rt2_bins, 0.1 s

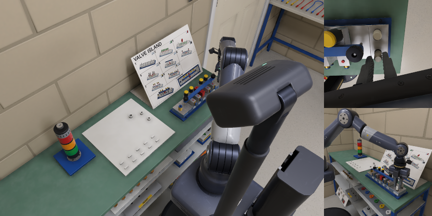R 417 -506 873, 0 -1 -100, 28 -96 0, 20. Base. Camera -132 506 1904, 46 -46 -76, -71 -71 0

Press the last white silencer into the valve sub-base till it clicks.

0 128 128 147 128 128 128 208 128 128 128
